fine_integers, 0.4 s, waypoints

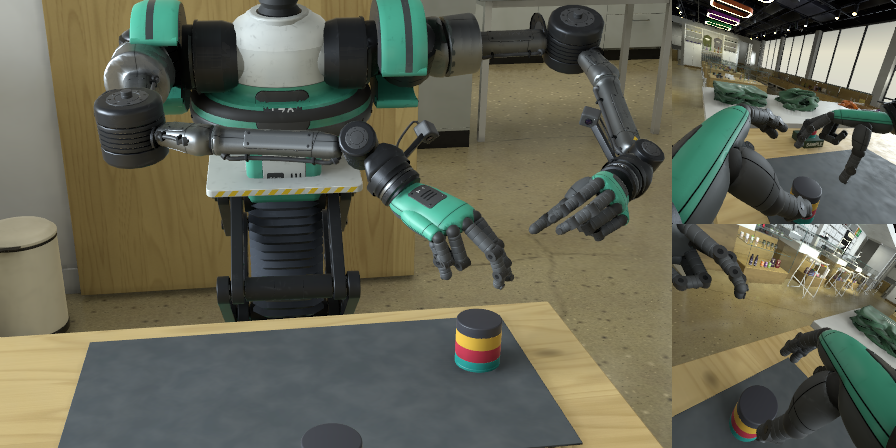R 548 233 130, 8 36 -93, 80 54 27, 85, tips 14 -3 124, 24 96 126, 6 97 126, -10 41 64, -22 40 57. L 493 349 172, 22 -85 -47, -90 0 -43, 85, tips 15 3 124, 24 -97 126, 6 -97 126, -10 -40 66, -21 -39 60. Camera 1527 -17 590, -93 7 -36, 8 100 -1
54807,23315,13045,-13610,-26714,-5481,8499,1441,-340,12449,2425,9648,12563,602,9670,12561,-1018,4055,6354,-2201,4002,5658,49300,34893,17198,14653,-18950,13247,8505,1496,324,12428,2400,-9663,12560,627,-9698,12559,-981,-4020,6582,-2096,-3912,5995

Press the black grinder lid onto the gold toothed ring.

54410,21702,16591,-12811,-25262,-9246,8537,1449,-329,12452,2420,9672,12559,597,9696,12560,-1018,4055,6554,-2105,3996,5865,49330,34886,17252,14653,-18965,13254,8500,1504,314,12431,2396,-9682,12557,622,-9716,12559,-989,-4013,6512,-2061,-3909,5998
